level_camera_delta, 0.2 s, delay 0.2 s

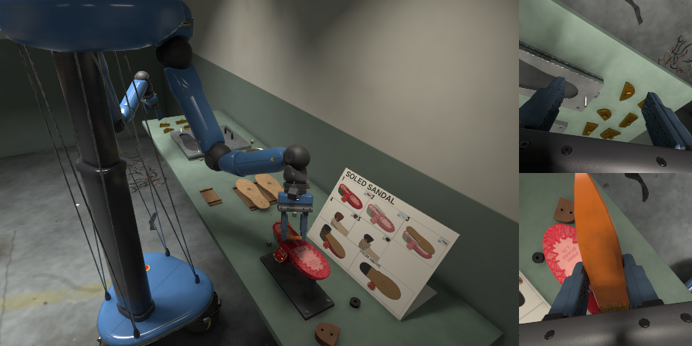R 119 603 681, 0 89 -45, -100 0 1, 42. L -570 634 1697, 5 95 29, -78 -14 61, 94. Base. Camera 1641, 2 51 86, 100 -4 0

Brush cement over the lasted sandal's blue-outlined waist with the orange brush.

R517499471500500500490 L500500500 B500500500
